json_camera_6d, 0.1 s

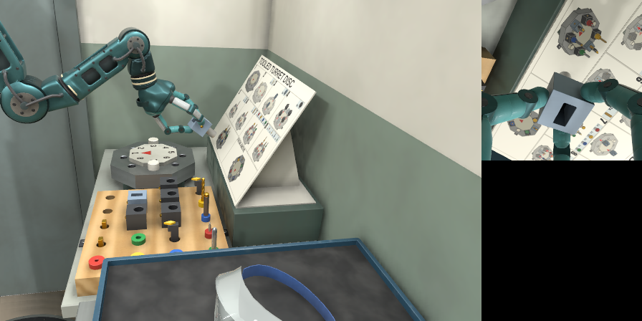R -121 -100 986, 73 50 47, 63 -76 -17, 38, tips 0 -22 149, 26 15 151, -26 15 151. Base. Camera 1387, 6 -91 -42
{"arm": {"position": [-0.121, -0.100, 0.986], "rotation": [-0.276, -0.416, 0.867, 0.627, -0.761, -0.166], "gripper": 0.038, "thumb": [0.000, -0.022, 0.149], "index": [0.026, 0.015, 0.151], "middle": [-0.026, 0.015, 0.151]}, "base": [0.000, 0.000, 0.000]}

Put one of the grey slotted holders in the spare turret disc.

{"arm": {"position": [-0.112, -0.117, 1.020], "rotation": [-0.573, -0.193, 0.796, 0.497, -0.855, 0.150], "gripper": 0.024, "thumb": [0.000, -0.004, 0.140], "index": [-0.011, -0.001, 0.129], "middle": [0.011, -0.003, 0.128]}, "base": [0.000, 0.000, 0.000]}
